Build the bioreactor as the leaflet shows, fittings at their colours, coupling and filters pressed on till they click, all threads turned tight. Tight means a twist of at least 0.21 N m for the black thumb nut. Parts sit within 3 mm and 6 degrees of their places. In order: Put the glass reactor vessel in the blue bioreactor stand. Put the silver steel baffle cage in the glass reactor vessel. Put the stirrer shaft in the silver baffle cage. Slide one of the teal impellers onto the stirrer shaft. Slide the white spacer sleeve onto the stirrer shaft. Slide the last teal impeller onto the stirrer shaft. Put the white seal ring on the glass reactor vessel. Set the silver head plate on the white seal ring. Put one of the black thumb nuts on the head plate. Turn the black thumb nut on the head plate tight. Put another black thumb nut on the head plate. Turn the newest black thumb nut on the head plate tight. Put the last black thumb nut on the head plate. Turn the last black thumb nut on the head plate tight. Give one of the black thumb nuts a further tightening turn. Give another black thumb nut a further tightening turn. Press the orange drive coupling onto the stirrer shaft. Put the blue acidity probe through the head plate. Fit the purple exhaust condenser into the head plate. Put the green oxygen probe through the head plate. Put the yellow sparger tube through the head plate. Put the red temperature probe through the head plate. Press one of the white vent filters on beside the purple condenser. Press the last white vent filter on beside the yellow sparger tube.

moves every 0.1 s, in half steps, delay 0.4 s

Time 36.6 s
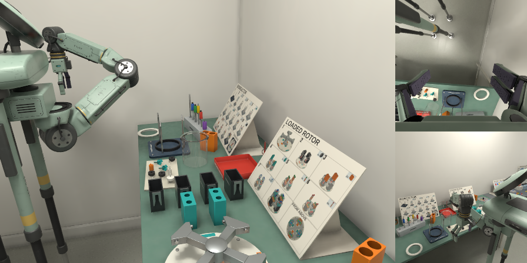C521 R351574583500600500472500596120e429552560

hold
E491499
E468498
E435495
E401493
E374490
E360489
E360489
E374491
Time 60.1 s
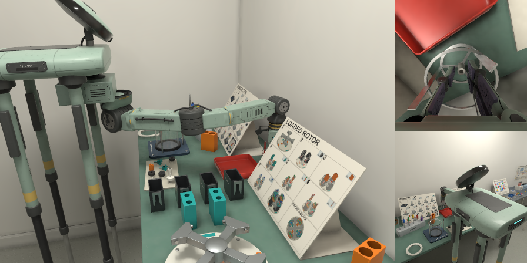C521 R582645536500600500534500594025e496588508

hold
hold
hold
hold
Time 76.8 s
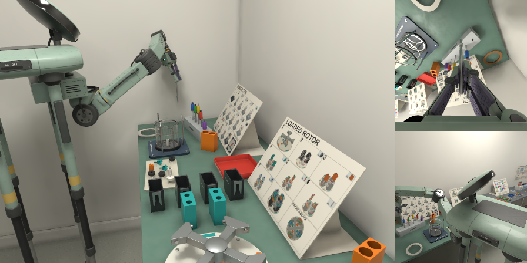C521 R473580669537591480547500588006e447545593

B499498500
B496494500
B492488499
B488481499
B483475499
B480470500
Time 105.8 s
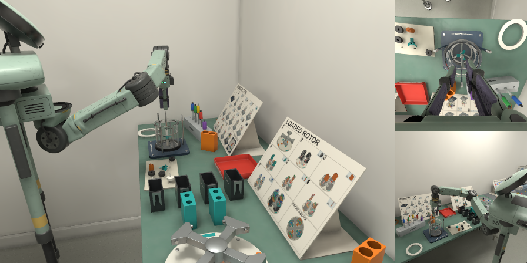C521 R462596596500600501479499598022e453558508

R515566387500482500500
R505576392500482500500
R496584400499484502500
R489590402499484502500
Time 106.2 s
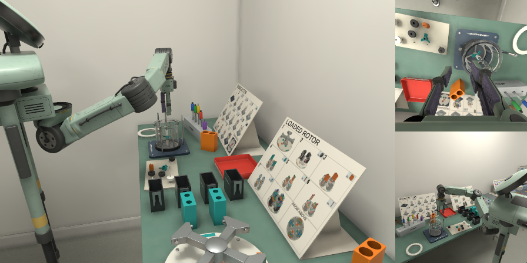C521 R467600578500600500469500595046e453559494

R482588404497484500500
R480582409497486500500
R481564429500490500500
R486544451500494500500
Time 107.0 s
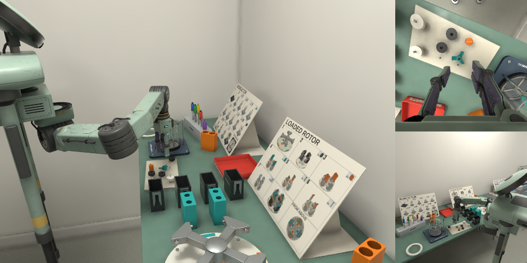C521 R463632539500600501449500586047e443581452

hold
hold
hold
hold
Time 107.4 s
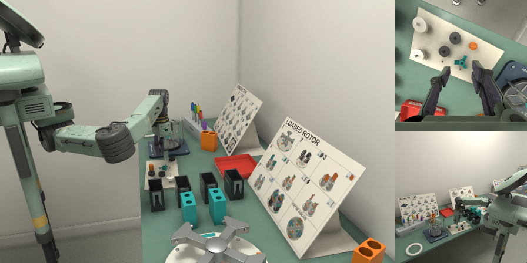C521 R463634537500600500448500586047e441583450

hold
R500518500
R500536500
R500554500
R501560498501500498500
R500554500
R500538500
R500518500
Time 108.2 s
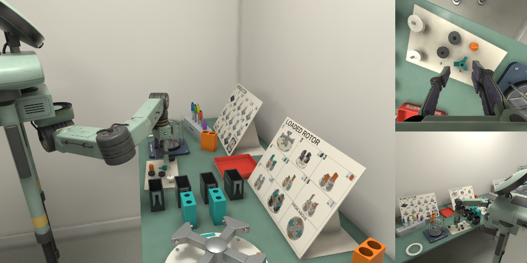C521 R463639537500600500449500586047e441585450

hold
hold
R500500500500500500487
hold
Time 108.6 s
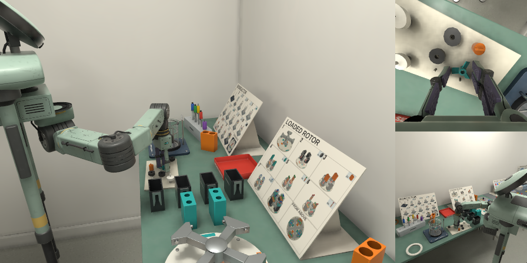C521 R463649537500600500449500586047e441590449

hold
hold
hold
hold
R500500500500500500494
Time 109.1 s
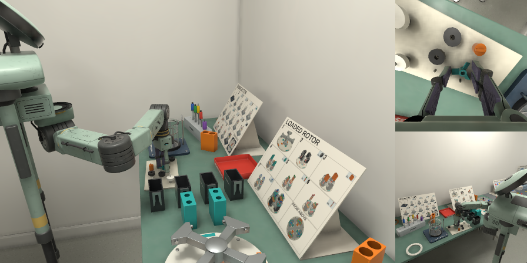C521 R463649537500600500449500586042e441591449

hold
hold
hold
hold
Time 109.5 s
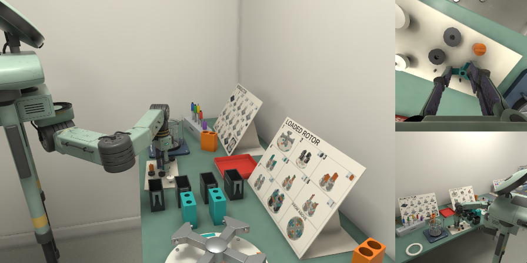C521 R463649537500600500449500586038e441591449

R500476506500502500500
R501450511
R505428531500506500500
R507416553500512500500
R509408570500516500500
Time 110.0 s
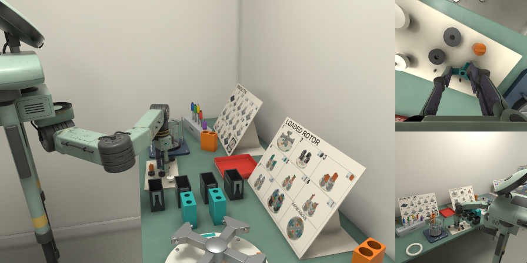C521 R463649537500600500449500586038e441591449

R509406576500516500500
R511406577500516500500
R512408578500516500500
R512412581500516500500e515438584
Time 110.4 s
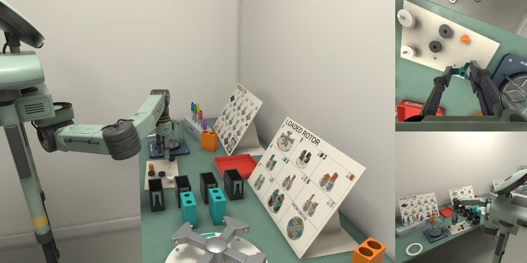C521 R464633545500600500454500589038e445583455

R511418583500518500500
R512428588501518498500
R512440588501518498500
R510460569501516498500
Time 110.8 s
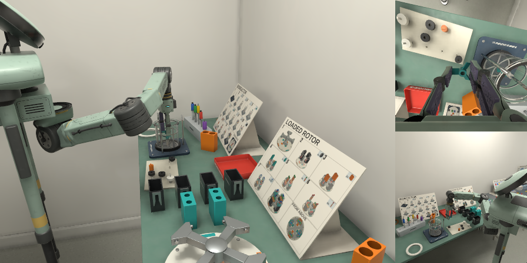C521 R466614561500600500465500594038e451571471

R507476548501510498500
R503490524501504498500
R502498507500502500500
hold
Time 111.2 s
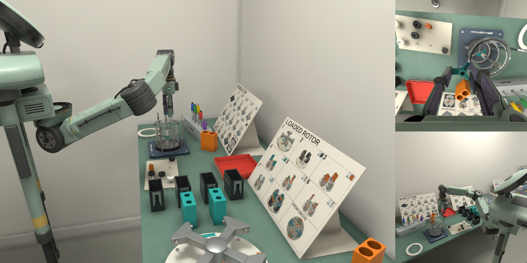C521 R469599579500600500477500597038e453560491

hold
hold
hold
hold
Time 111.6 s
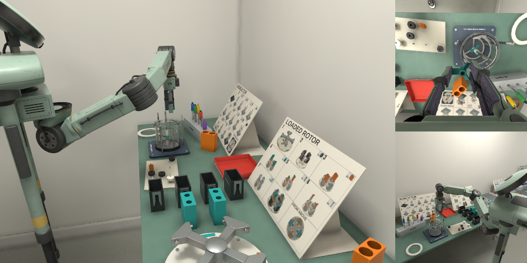C521 R469597583500600500481500598038e453558498

R490502518
R479502537
R466502555
R465504557
R472510545
R485516527
R495518509
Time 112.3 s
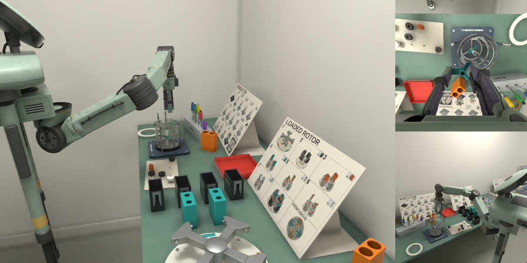C521 R467597587500600500481500598038e453558501

R497516503
R500514500
R500512500
hold
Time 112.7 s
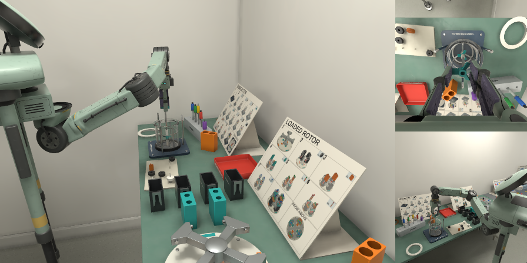C521 R462599596500600499481501598038e453558509

hold
R500500500
hold
R500506500
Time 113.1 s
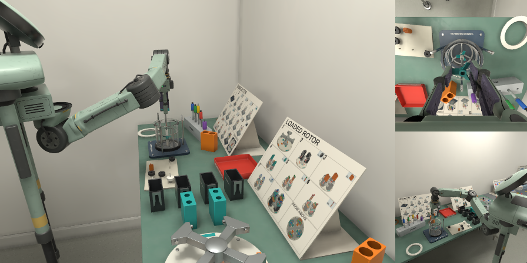C521 R462602596500600500481500598038e454560508

R500528500
R500554500
R501576498
R501586498
R500576500
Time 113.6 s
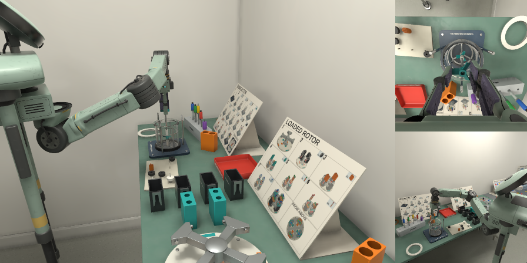C521 R462604597500600500481500598038e454560508

R500556500
R500530500
hold
hold
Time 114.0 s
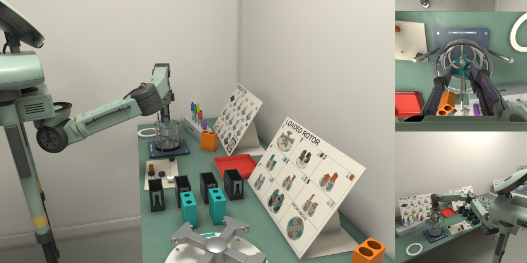C521 R462619596500600500481500598038e457567507

R500500500500500500510
R500500500500500500507
hold
hold
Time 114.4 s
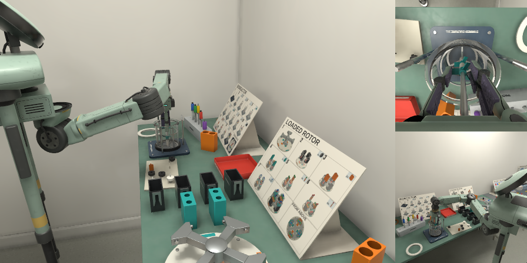C521 R462625596500600500481500598038e458570506

hold
hold
R500476500
R497448500
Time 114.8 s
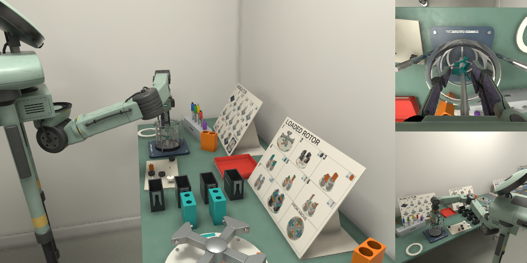C521 R462625596500600500481500598045e458570506

R490430502e485458506
R479426506500500500495e484458510
R453432515
R426446526
R414472543
R417498555500498500500e497504563
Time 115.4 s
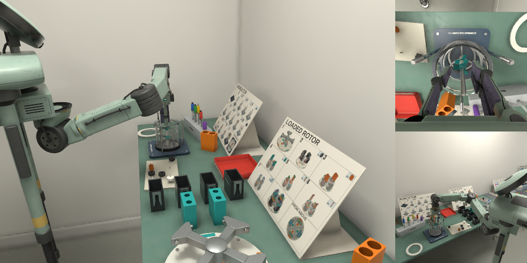C521 R461616597500600500481500598045e456565507

R425526573e501530582
R436544588e496534594
R452552600
R466550608500498500500
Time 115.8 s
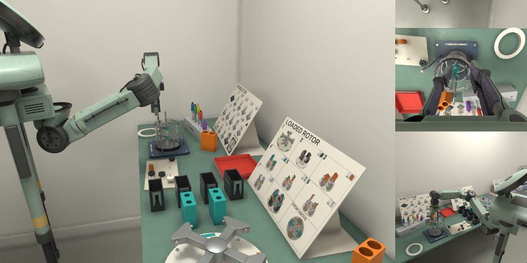C521 R448605602500600500481500598040e453558513

R485548605
R496548594
R502560562
R503572531
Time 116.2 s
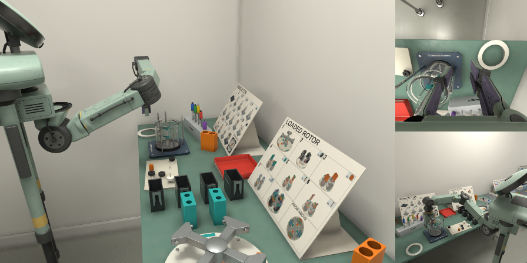C521 R434612619500600500480500598040e452564532

R505570510
R503556503
R503532500
hold
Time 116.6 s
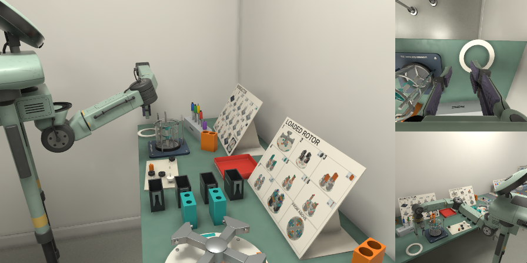C521 R431623638500600499479501598040e446571550

hold
hold
hold
hold
